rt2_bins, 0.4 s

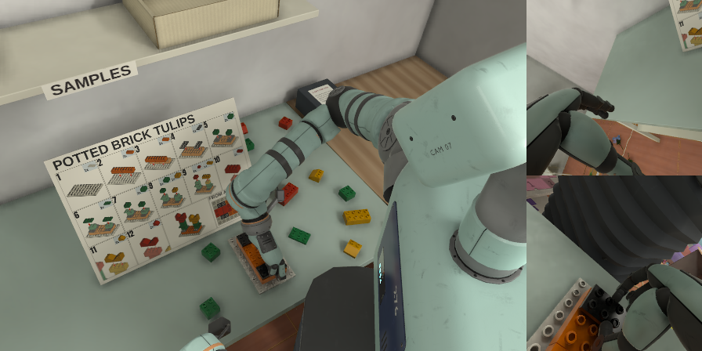R 245 -209 790, -3 -1 -100, -56 83 1, 17, tips 12 18 92, 16 57 93, 5 37 52. L 386 123 986, 0 0 -100, -100 0 0, 81, tips 13 10 103, 18 -89 104, 3 -90 105. Base. Camera 226 253 1630, 7 -66 -75, -99 -16 4

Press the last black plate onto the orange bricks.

0 128 128 123 128 128 128 250 128 123 131 127 135 133 128 128 128 128 128 128 128 128 128 0 128 128 128 128 128 128 128 128 128 128 128 128
